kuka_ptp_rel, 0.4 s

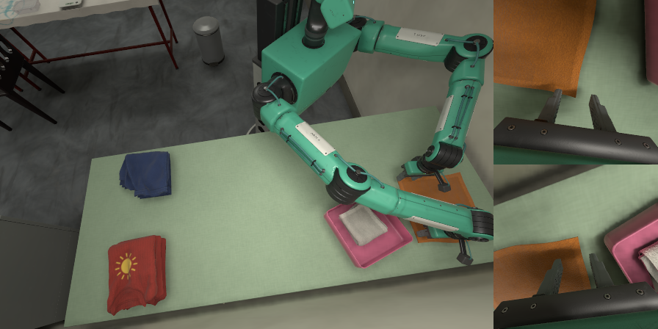R joints 96 12 -108 46 -74 80 74, 795 -129 63, 3 2 -100, -66 -75 -4, 45. L joints 102 14 -109 84 102 -76 25, 625 9 64, 2 2 -100, -67 -74 -3, 46. Torso joints 479. Base. Camera 450 -642 947, -34 23 -91, 68 73 -6

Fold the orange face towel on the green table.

R: PTP_REL {A1 -2.42, A2 0.95, A3 -0.23, A4 1.45, A5 -1.05, A6 -3.89, A7 0.56}
L: PTP_REL {A1 -2.57, A2 -0.91, A3 -1.45, A4 -0.20, A5 -3.18, A6 1.76, A7 1.39}
